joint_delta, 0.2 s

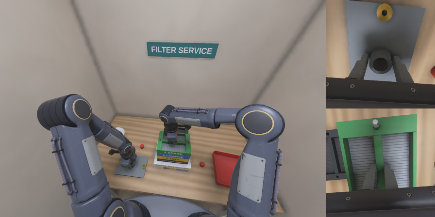R joints -17 44 27 93 -44 77 -27, 424 -13 973, 0 -21 -98, -100 -1 0, 13. L joints 3 33 -11 130 -47 19 -57, 333 253 811, 0 0 -100, 100 1 0, 48. Torso joints 516. Base. Camera 57 12 1539, 75 10 -65, 13 -99 0

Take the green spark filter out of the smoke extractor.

R500500500500500500500494 L501499501500501501499508
